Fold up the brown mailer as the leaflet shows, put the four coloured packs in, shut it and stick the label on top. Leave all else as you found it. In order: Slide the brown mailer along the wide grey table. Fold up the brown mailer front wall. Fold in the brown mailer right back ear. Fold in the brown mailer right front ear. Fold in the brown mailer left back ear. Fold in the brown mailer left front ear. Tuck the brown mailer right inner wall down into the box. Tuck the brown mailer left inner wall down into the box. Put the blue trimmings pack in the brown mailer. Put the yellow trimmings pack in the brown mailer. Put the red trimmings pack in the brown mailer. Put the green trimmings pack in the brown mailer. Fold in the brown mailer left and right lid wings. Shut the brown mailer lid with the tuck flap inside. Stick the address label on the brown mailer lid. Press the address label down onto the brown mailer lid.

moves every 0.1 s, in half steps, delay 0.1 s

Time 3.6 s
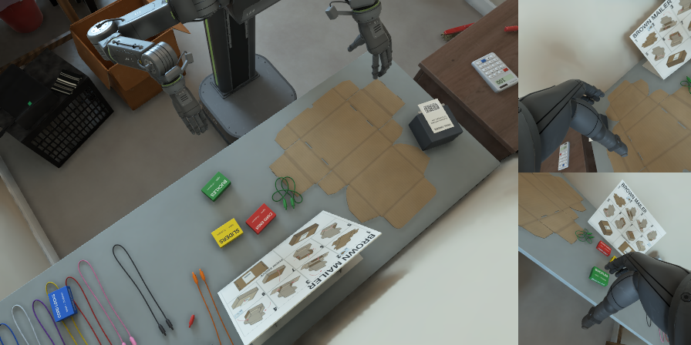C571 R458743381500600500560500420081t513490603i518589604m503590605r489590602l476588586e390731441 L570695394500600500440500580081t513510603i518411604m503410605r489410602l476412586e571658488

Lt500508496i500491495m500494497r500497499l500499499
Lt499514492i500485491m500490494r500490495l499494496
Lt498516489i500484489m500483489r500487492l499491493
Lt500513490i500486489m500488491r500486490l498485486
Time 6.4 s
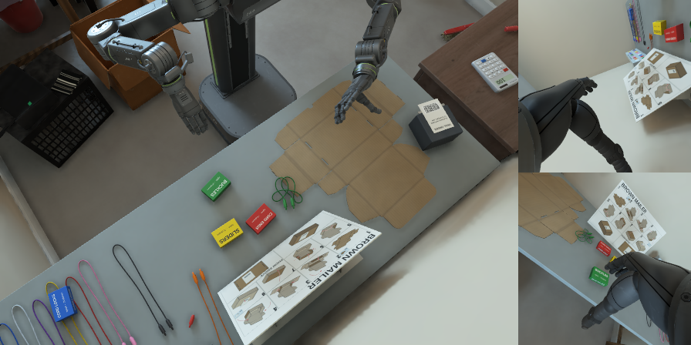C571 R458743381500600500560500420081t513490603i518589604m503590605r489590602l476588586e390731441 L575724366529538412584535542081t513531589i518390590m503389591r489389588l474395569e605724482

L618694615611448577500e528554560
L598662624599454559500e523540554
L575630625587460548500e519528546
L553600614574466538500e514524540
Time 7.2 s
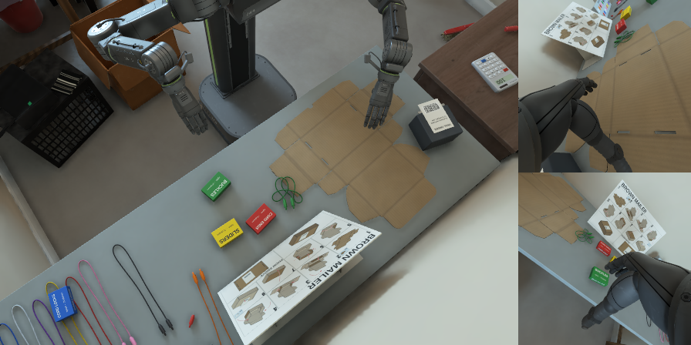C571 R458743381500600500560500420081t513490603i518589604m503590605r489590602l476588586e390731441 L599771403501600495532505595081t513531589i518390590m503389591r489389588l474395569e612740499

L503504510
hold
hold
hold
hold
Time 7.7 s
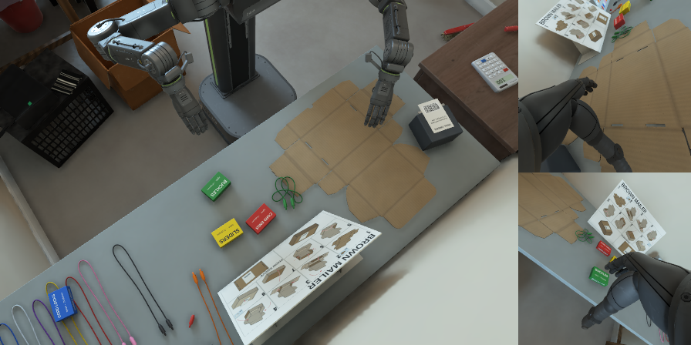C571 R458743381500600500560500420081t513490603i518589604m503590605r489590602l476588586e390731441 L599772405500600499530501595081t513531589i518390590m503389591r489389588l474395569e612740500

hold
L501498504
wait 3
L500498503
Rt500497499i500504498m500502499
Rt500490495i500512494m500508496r500505498l500502499
Rt498484490i500516490m500514491r500511494l499508495
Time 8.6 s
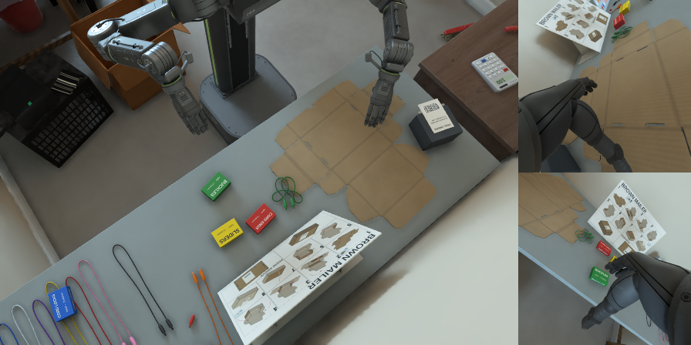C571 R458743381500600500560500420081t513486602i518591603m503592604r489591602l476588586e390731441 L599772405500600499530501595081t513531589i518390590m503389591r489389588l474395569e612740501

Rt500484488i500518487m500514490r500518488l499511491
Rt500489490i500513489m500513490r500513490l498515486
Rt501494494m500509493
Rm500505496r500505495
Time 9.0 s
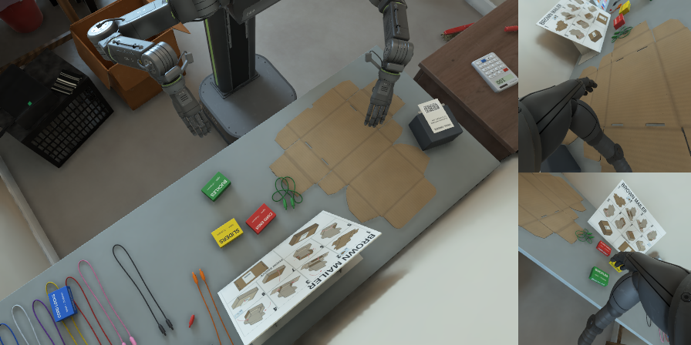C571 R458743381500600500560500420081t512471591i518608592m503607593r489607591l475600575e390731441 L599772405500600499530501595081t513531589i518390590m503389591r489389588l474395569e612740501

Rr500504497l499503496
hold
R501500502l500501499
R499504498502500496500
R499512493502502493500e504516499
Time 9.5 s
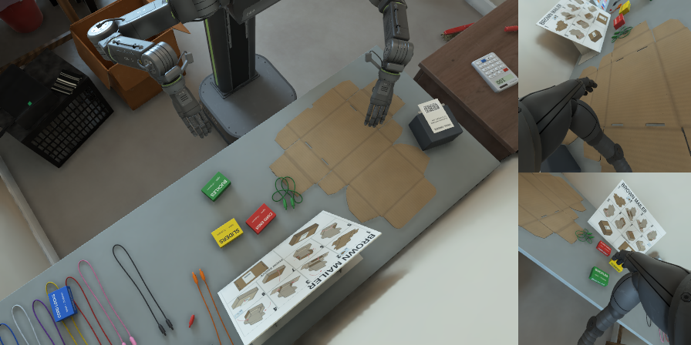C571 R458743381500600500560500420081t513469589i518610590m503611591r489611588l474605570e390731441 L599772405500600499530501595081t513531589i518390590m503389591r489389588l474395569e612740501

R497520487505502491500e507530497
R501528482507502487500e512542496
R504538476511500481500e518546491
R511548473511500478500e522556490
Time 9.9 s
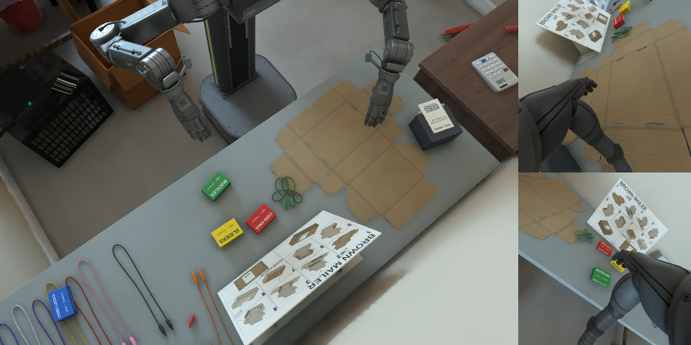C571 R458746379505600503559500419081t513469589i518610590m503611591r489611588l474605569e391735441 L599772405500600499530501595081t513531589i518390590m503389591r489389588l474395569e612740501

R522558470514498476500e530564483
R538566467514494473500e541572477
R556574465514490473500e552576469
R580578466513486472500e563576460
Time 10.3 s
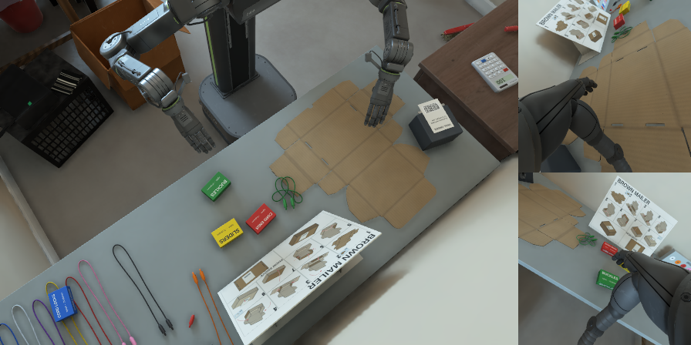C571 R461755374518598512560498420081t513469589i518610590m503611591r489611588l474605569e396746439 L599772405500600499530501595081t513531589i518390590m503389591r489389588l474395569e612740501

R606578466513482472500e575574450
R631574471511476473500e588568440
R653566477508470475500e598560431
R674554486505466481500e608546423
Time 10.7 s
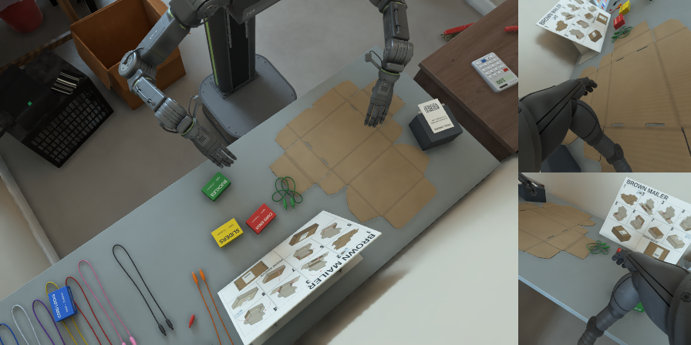C571 R478769368532592523567495426081t513469589i518610590m503611591r489611588l474605569e408758431 L599772405500600499530501595081t513531589i518390590m503389591r489389588l474395569e612739501

R688542495499462486500e617532419
R695528502495458491500e623512417
R694514511489456496500e624494415
R686504517483456501500e621476418
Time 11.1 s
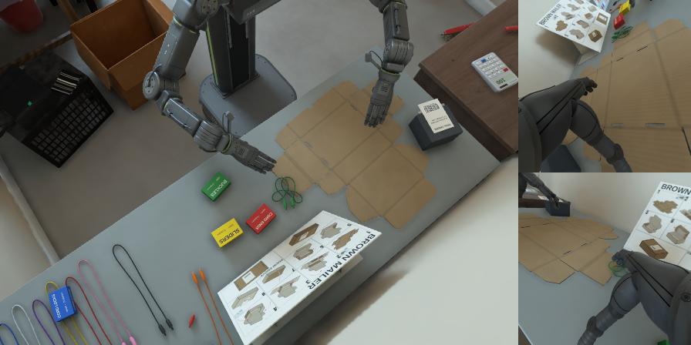C571 R512777367533588533583490445081t513469589i518610590m503611591r489611588l474605569e432763414 L599772405500600499530501595081t513531589i518390590m503389591r489389588l474395569e612739501

R672494518477458506500e616462424
R653488518472460510500e610448429
R632484514469464512500e602438438
R610482509466468515500e591432447
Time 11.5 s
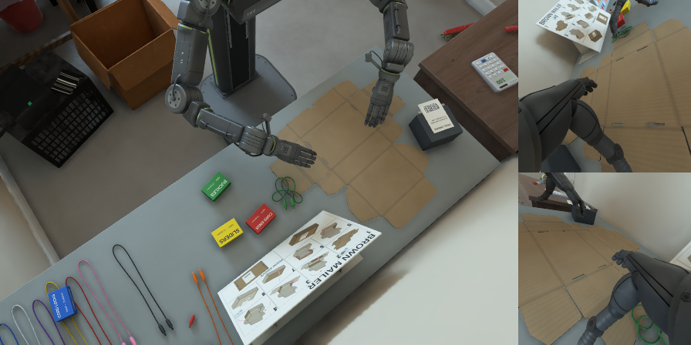C571 R537778370523593530593488466081t513469589i518610590m503611591r489611588l474605569e447759405 L599772405500600499530501595081t513531589i518390590m503389591r489389588l474395569e613740501

R589480503465472518500e580430456
R570480495467476516500e568430463
R552478489469482515500e557436472
R538480487473486511500e545446479
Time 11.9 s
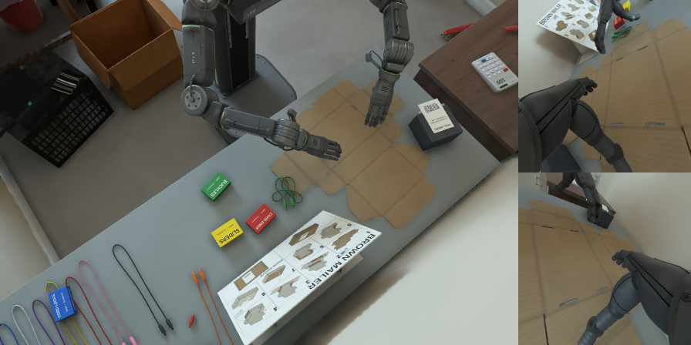C571 R554775370509598515599493486081t513469589i518610590m503611591r489611588l474605569e461747397 L599772405500600499530501595081t513531589i518390590m503389591r489389588l474395569e613740501

R526482487478490510500e536458487
R517486492485494507500e524470491
R509490495491496505500
hold
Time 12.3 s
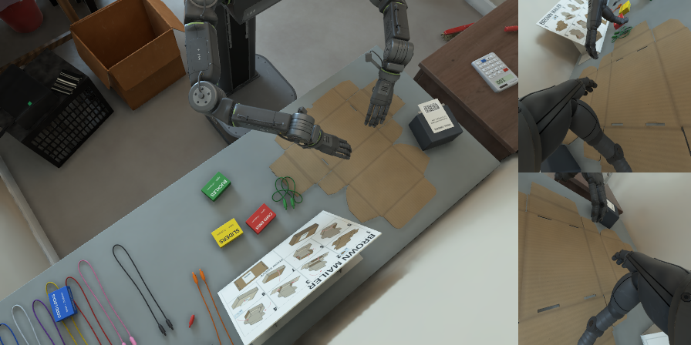C571 R559772367502600501600498493081t513469589i518610590m503611591r489611588l474605569e467738394 L599772405500600499530501595081t513531589i518390590m503389591r489389588l474395569e613740501

hold
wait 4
R498498504
hold
hold
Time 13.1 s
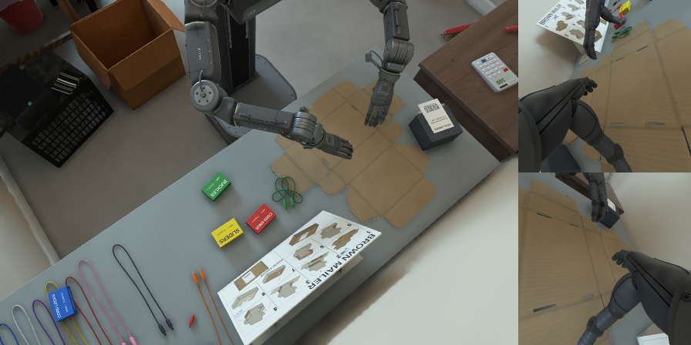C571 R560772367501600500600499494081t513469589i518610590m503611591r489611588l474605569e468738394 L599772405500600499530501595081t513531589i518390590m503389591r489389588l474395569e613740501

hold
R501538502 L503538500
R506574501 L507574499
R507594499500502500500 L507594499500502500500
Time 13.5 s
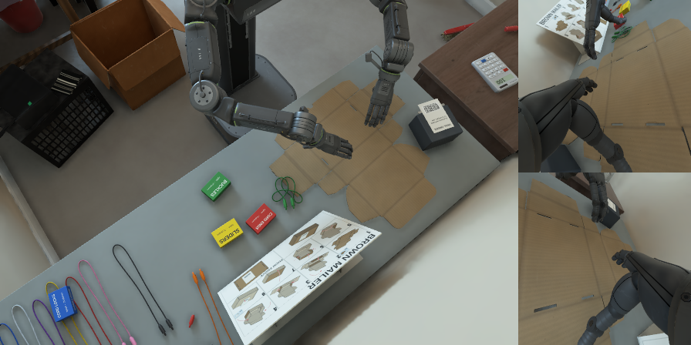C571 R560773367501600500600499494081t513469589i518610590m503611591r489611588l474605569e468738394 L600773405500600499530501595081t513531589i518390590m503389591r489389588l474395569e612740501

R506588501 L506586501
R501572502 L503570503
R498554501 L501554504
R498534501 L500534503
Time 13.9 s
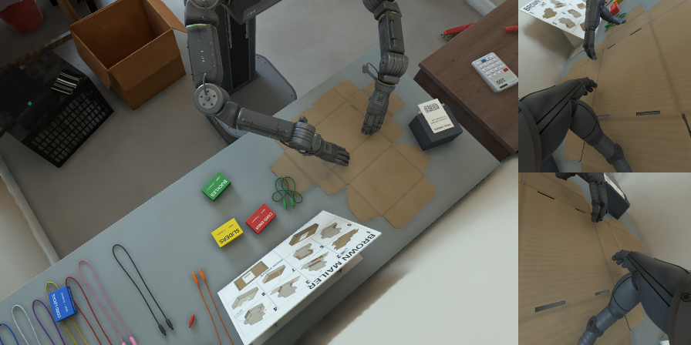C571 R561788367501600500600499493081t513469589i518610590m503611591r489611588l474605569e469745397 L601788405500600499531501595081t513531589i518390590m503389591r489389588l474395569e610747501

hold
Lt499500500
hold
hold
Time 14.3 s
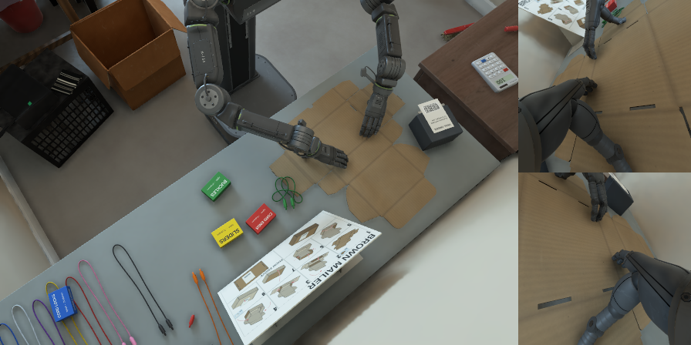C571 R561792367502600500600498493081t512469589i518610590m503611590r489611588l474605569e470747397 L601792405500600499531501595081t513532589i518390590m503389591r489389588l474395569e609748501

R493504516500504500500 L496504508500504500500
R484504531500508500500 L494504515500508500500t499499500
R477506542500512500500m501499502 L492506522500512500500
R475506543500512500500t503500501m501498502 L492506525501512502500t500499500m501502501
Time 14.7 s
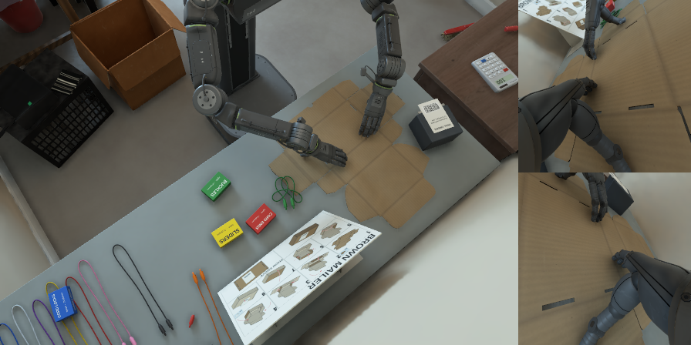C571 R559792370502600499599498490081t510469588i518610590m503612590r489611588l474605569e466747397 L600792406500600498534502594081t511531588i518390590m502388590r489389588l474395569e610749503

R482506532e472500500 L495504519501510502500m502502501
Rt504500501m501497502 Lt502500501m502503502
Rm501496502
R497506505t505500500 Lm502504502
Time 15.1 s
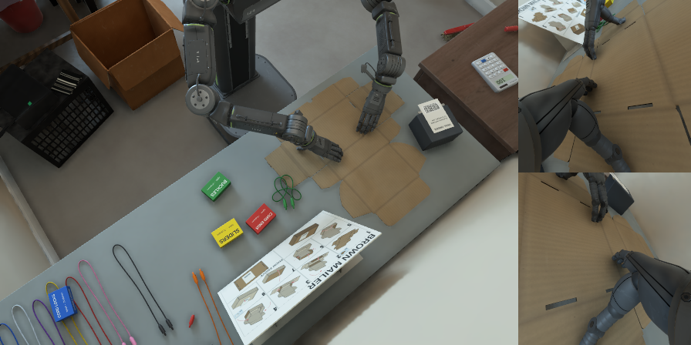C571 R557792373501600499599498486081t510469589i518610590m503613590r489611588l474605569e462747397 L600792408499600499538501593081t512531588i518390590m503388590r489389588l474395569e610749504

Lt501499501
R497506505500502500500t505500501m501495503 Lm501504503
Rt505500501
Rm501495503 Lm501504503
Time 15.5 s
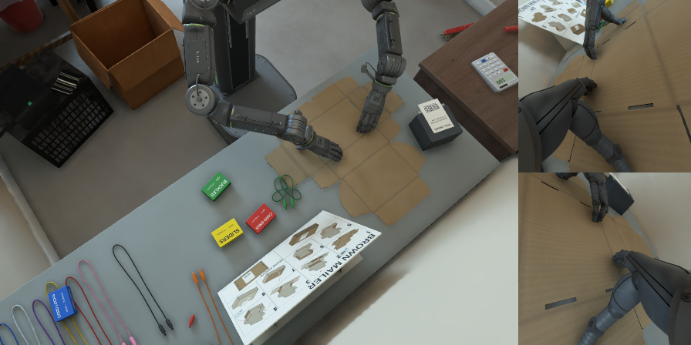C571 R557792374502600499599498486081t512469589i518610590m503612590r489611588l474605569e462747397 L600792409499600499538501593081t513531589i518390590m504388590r489389588l474395569e610749504

hold
R494506512m501494503 L496506514m501505503
R488506530t505500501 L491506530500502500500
R484506547500502500500 L485506548m500505503
R480506558500504500500 L482506558t502499501
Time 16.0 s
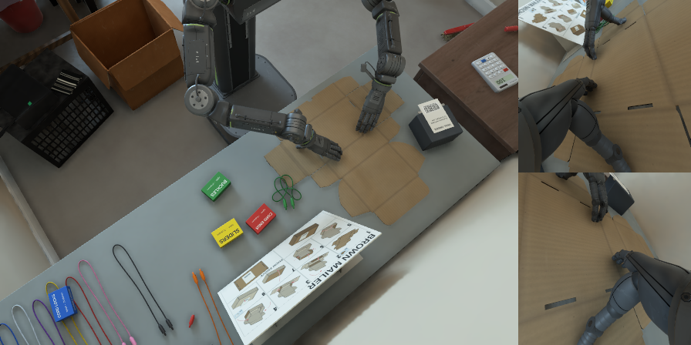C571 R556792375502600499599498486081t513468589i518610590m504611590r489611588l474605569e461747397 L599792410499600498538502592081t512531589i518390590m504388590r489389588l474395569e611749506

R478506559t502501501 L479506560501502502500m500505503
R478506559t502501500 L478506559
R474508557503502500500m500496503 L474506557t503499501
R471508557t503501500 L473506555m501505503
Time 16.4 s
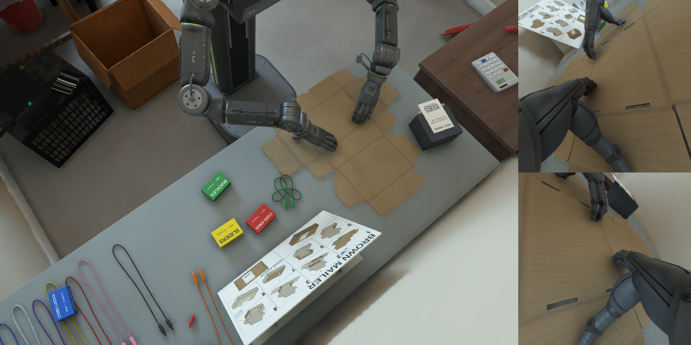C571 R553792384502600499599498484081t513469589i518610590m504610591r489611588l474605569e455748398 L596792419499600498539502592081t512531589i518390590m503389591r489389588l474395569e613750514

R468506556 L470506555
R467506555 L470506555
R467506555 L467506555e508494542
R467506555 L467506555t503499501
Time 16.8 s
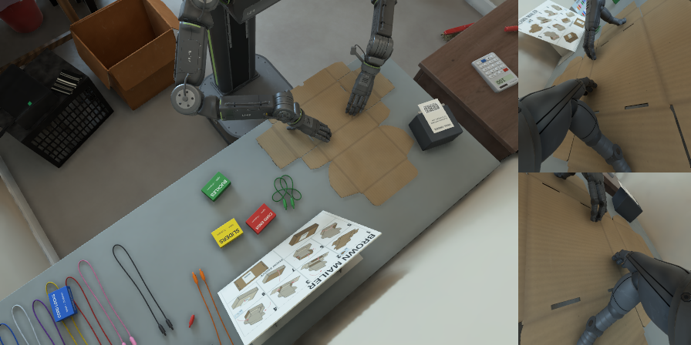C571 R548792393502600499599498484081t514469588i518610590m503611591r489611588l474605569e450749399 L591792427499600498539502592081t512531589i518390590m503389591r489389588l474395569e614750522

R467506555501498502500 L467506555
R467506555t502501502 L467506555
R467506555m501495503 L467506555503498500500m502505502
R467506555t501501502 L467506555t502499502
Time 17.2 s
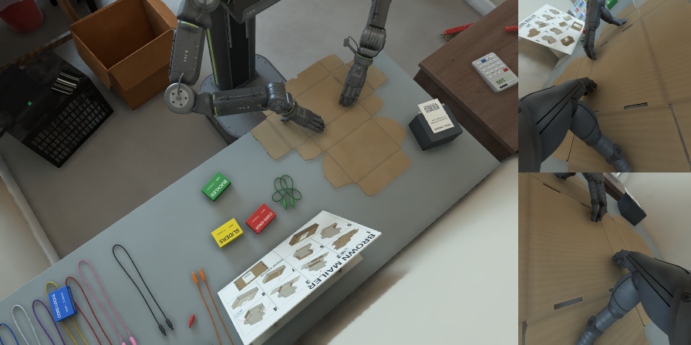C571 R543792401502600499599498485081t514468588i518610590m503611591r489611588l474605569e444750400 L586792436499600498539502592081t513531589i518390590m503389591r489389588l474395569e615748530

R472506545 L472506545
R481506528 L483506529
R490508513
Lm501504503
